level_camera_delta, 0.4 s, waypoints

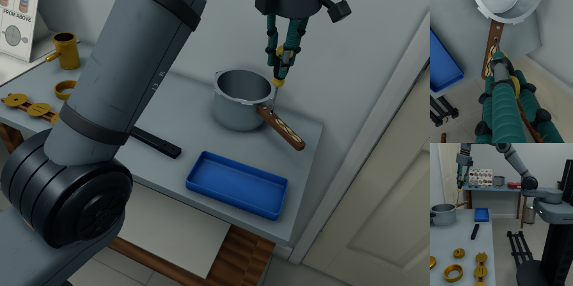R 177 333 602, 13 97 19, 1 -20 98, 31. Base. Camera 592, 7 69 72, 99 -10 0

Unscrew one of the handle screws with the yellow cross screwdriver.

R501494500509571513469
